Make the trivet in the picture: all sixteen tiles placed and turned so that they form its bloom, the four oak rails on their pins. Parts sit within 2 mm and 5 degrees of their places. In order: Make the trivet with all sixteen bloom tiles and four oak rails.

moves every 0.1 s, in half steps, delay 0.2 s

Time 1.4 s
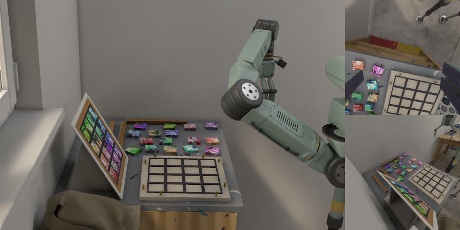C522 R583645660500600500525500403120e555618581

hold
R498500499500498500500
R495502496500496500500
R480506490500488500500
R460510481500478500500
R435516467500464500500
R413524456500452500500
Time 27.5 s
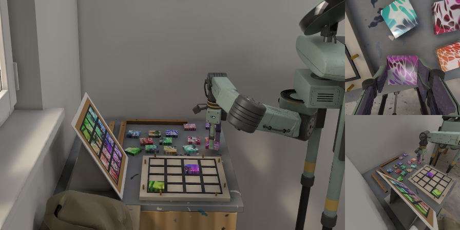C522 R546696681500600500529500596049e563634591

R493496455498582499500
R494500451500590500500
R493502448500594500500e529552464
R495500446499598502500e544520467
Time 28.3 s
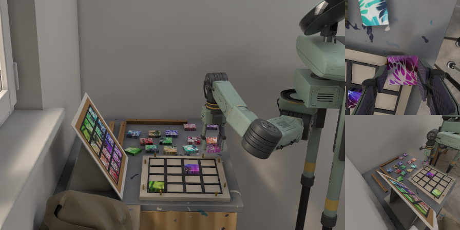C522 R544694662500600500600500507049e576648577

R493500448500598500500e554498477
R493500448500598500500e553492482
R493500448499598502500e552494483
R494500451499594502500e545500486
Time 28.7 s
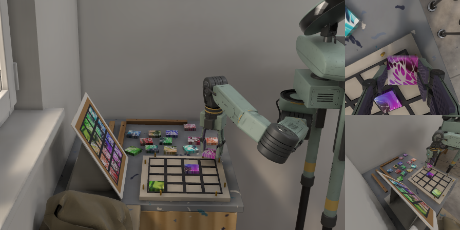C522 R542694651500600501581500442049e587648573

R493500452497588500500e538500488
R495500459498574499500e533496492
R496502468500558500500e532486496
R498508479500542500500e522492497
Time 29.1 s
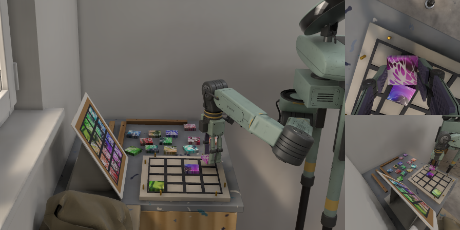C522 R541694641500600500530500405049e596648570

R499512487499524502500
R499510494500512500500
R500506497500504500500
hold
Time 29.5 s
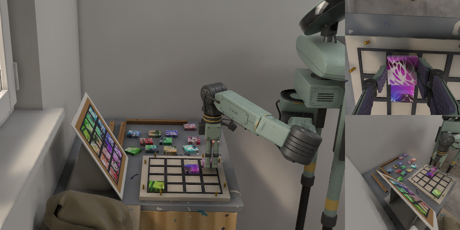C522 R540696637500600500504500400049e599648569

hold
hold
R500510500500502500500
R500520500
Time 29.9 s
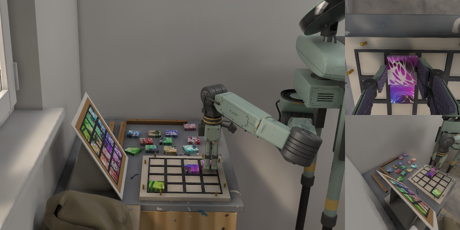C522 R540696637500600500503500400049e599648569

R500524500
R500520500
R500512500
R500506500
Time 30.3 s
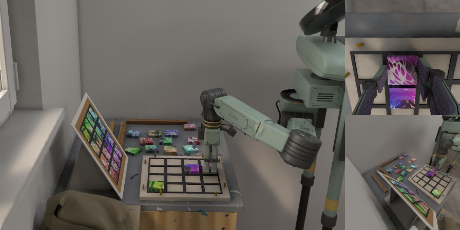C522 R540700637500600500502500400049e599651569

R500502500
hold
hold
R500500500500500500510
R500500500500500500509
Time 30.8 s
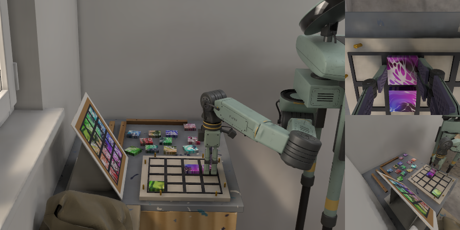C522 R540701637500600500502500400049e599651569

hold
hold
hold
hold
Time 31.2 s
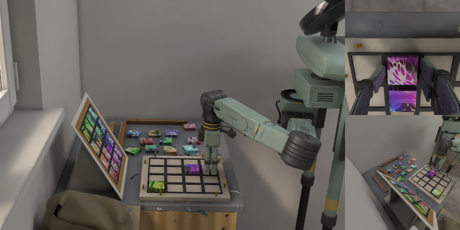C522 R540701637500600500502500400058e599651569

R500496500
R500486500
R497476508
R492470521500496500500
R485474551500492500500
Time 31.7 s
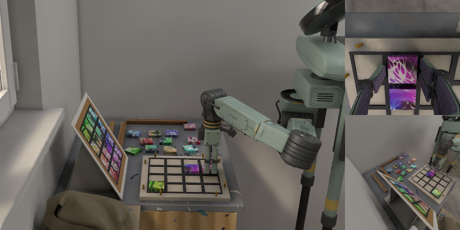C522 R540698637500600500502500400058e599650569

R475486586500486500500
R465496613500482500500
R459502624500480500500
R460506629500478500500e381456582
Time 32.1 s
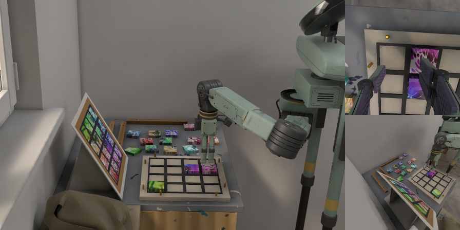C522 R535695653500600500511500401058e582642576

R460512629502478501500e390464590
R463520614502482501500
R471524590502486501500
R482522556502490501500
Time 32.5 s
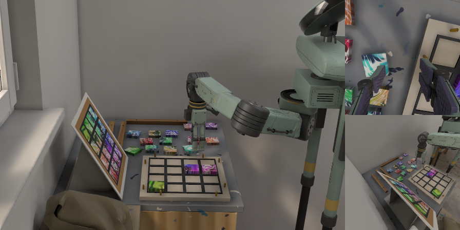C522 R527697678501600499526499403058e559635594

R492514529
R497508508
hold
hold
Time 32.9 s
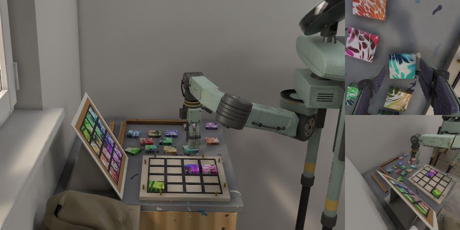C522 R525701686500600500530499405058e553635600

hold
R500510500
R500522500500498500500
R500526500
R500520500
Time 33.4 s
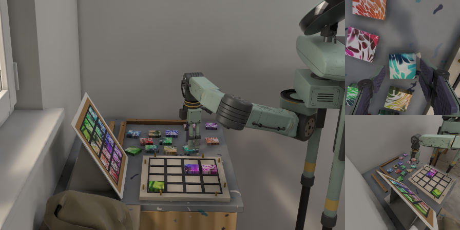C522 R525702686500600500530500405058e553636600

R500512500
R500506500500500500460
R500502500500500500460
R501500498500500500460
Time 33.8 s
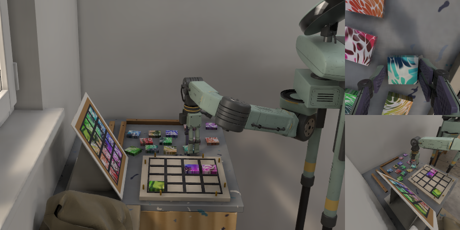C522 R525706686500600500531500405058e552637600

R501500498500500500460
R500500500500500500460
R500500500500500500490
R500500500500500500490
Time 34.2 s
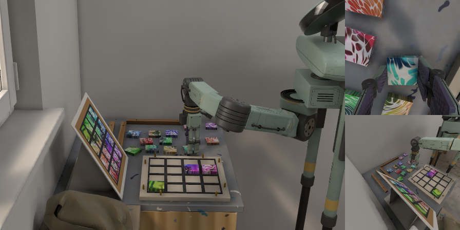C522 R525706686500600500531500405049e552637600

R500500500500500500490
R500498500
R500486500
R497474498500498500500
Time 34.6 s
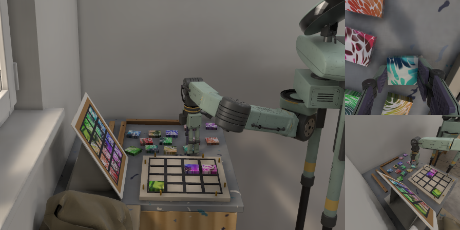C522 R525706686500600500531500405049e552637600

R488458489500488500500e510490493
R478450476500474500500e511504485
R460454453500452500500e519506477
R444468437500434500500
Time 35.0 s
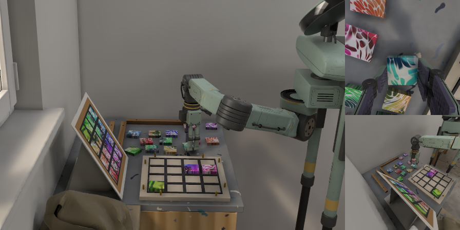C522 R524699684500600500536500407049e554636599

R434484427500422500500
R432494423500420500500
R431500422499418502500e519500481
R432500423499420502500e507520483
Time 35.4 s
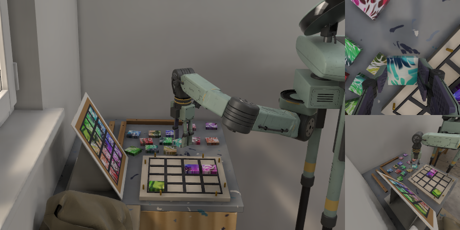C522 R512694672501600500575500434049e560635594

R434504427499424502500e504520488
R441506435499434502500
R459508455499452502500
R476510472500470500500
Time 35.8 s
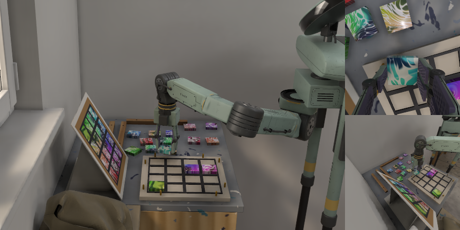C522 R498694656500600500599500484049e561638591

R488510489500486500500
hold
hold
R502500501
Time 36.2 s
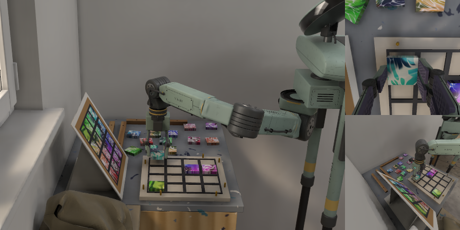C522 R493696651500600500600500503049e561638591

hold
hold
R500510500500502500500
R500520503
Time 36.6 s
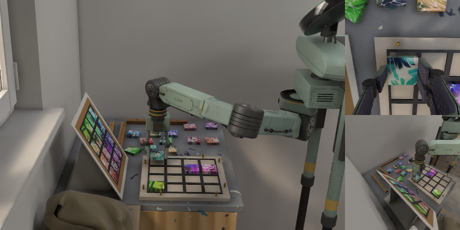C522 R493696651500600500600500503049e561638591

R500524503
R500520500
R500512500
R500506500
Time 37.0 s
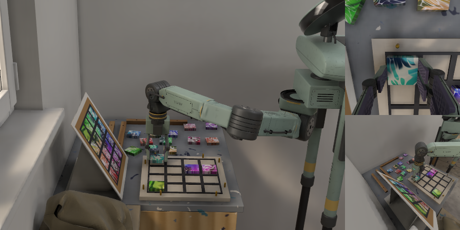C522 R494700651500600500600500502049e560640591

R500502500
hold
hold
R500500500500500500510
R500500500500500500509
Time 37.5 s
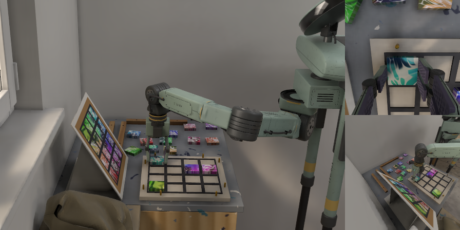C522 R494701651500600500600500502049e560640590

hold
hold
hold
R500490500
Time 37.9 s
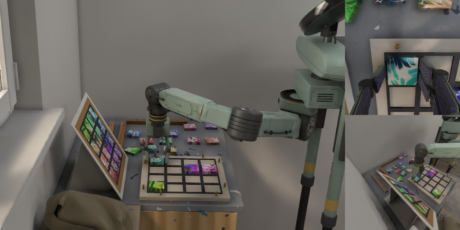C522 R494701651500600500600500502058e560640590

R498480503500502500500
R489472512500508500500
R476472527500518500500
R451480553499534502500
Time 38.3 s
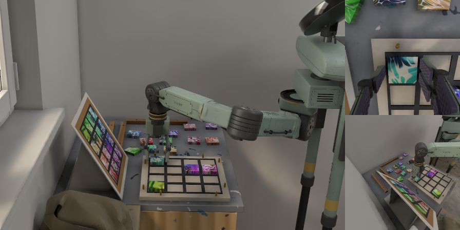C522 R493699652500600500600500501058e560639591

R429492580499548502500
R418508591500556500500
R418518591500558500500
R432526576499548502500
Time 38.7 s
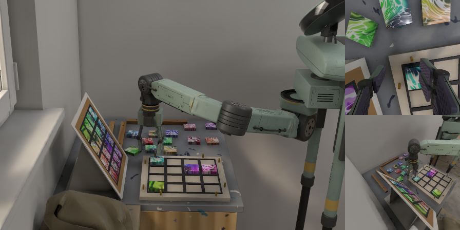C522 R482695664500600500597500475058e547641605

R450526558499536502500
R472518529500520503500
R489510512
R497504500
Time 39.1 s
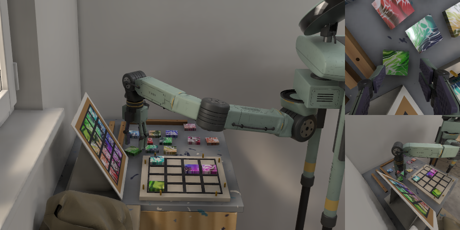C522 R470700678501600500584499447058e537646620

hold
hold
hold
R500510500
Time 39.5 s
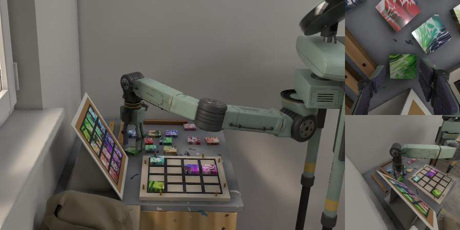C522 R469701679500600500584500445058e537646619

R502522501
R501526498
R501522498
R500512500
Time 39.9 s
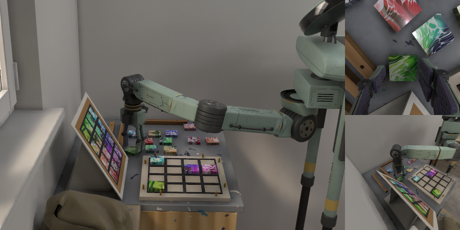C522 R469704679500600500584500445058e537647619

R500506503500500500460
R500500500500500500460
R500500500500500500460
R500500500500500500460
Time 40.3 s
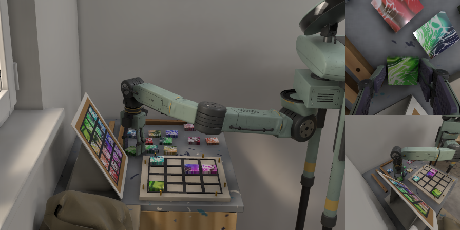C522 R469706679500600500584500446051e537648619

R500500500500500500490
R500500500500500500490
R500498500500500500490
R500486500500498500500
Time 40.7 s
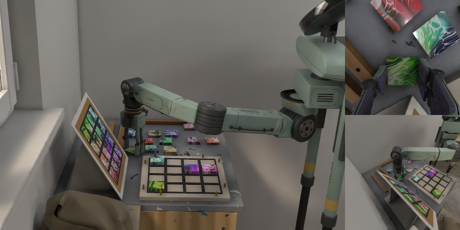C522 R469706678500600500584500446049e537648619

R501472498500496500500
R505456496500492500500
R508450493500486500500
R511456488500474500500
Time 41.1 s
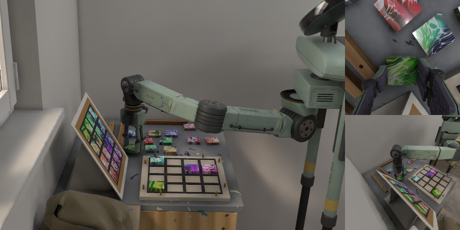C522 R469701678500600500586500448049e537646619

R517466483500462500500
R523484475500448500500
R524494470501438498500
R529500464501426498500
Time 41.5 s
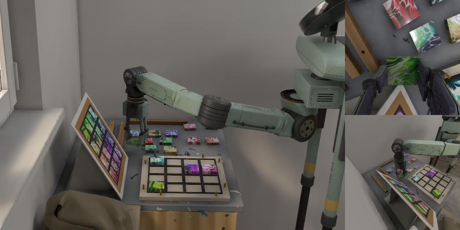C522 R473694675499600500596501471049e541641615

R529500460500418497500
R529498454498412499500
R527498453500408500500
R524500450500406500500
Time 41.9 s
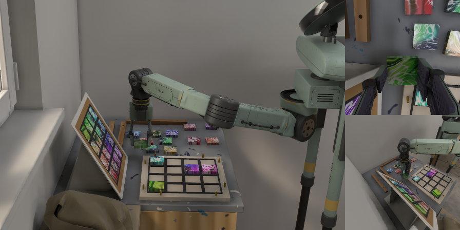C522 R478694667500600500596500527049e546637607

R524500450501406498500e531498461
R521500448501406498500e530504462
R518500449500408500500e532496466
R516500447500408500500e532494469
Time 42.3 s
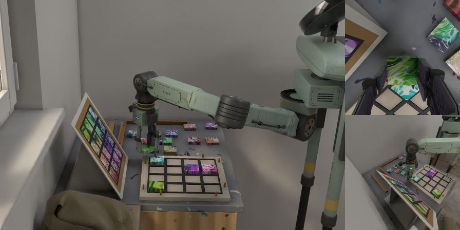C522 R483694656500600500558500581049e554636599

R516500447500408500500e529506467
R516500447500408500500e530504470
R515500446500406497500
R515498446500408497500e530502475
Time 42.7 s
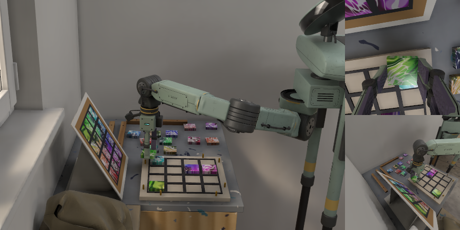C522 R487694645499600500496500600049e560636592

R515500446498406499500e530510472
R515500446500408500500
R515498449500408500500
R515498452500412500500e531502478
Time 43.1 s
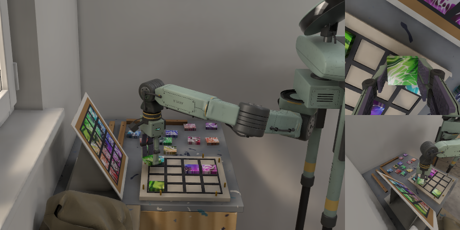C522 R490694634500600500435500576049e567636587

R514500453498418499500e527514477
R513502458500428500500
R512500467500438500500
R510502475500452500500
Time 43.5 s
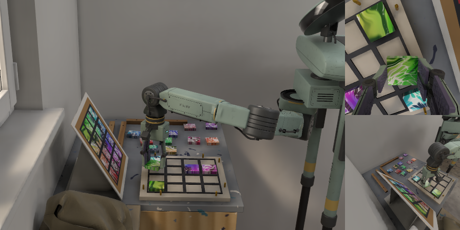C522 R493694625500600500404500528049e573636583

R507504480498464499500
R505508486500476500500
R503510492500486500500
R502510497
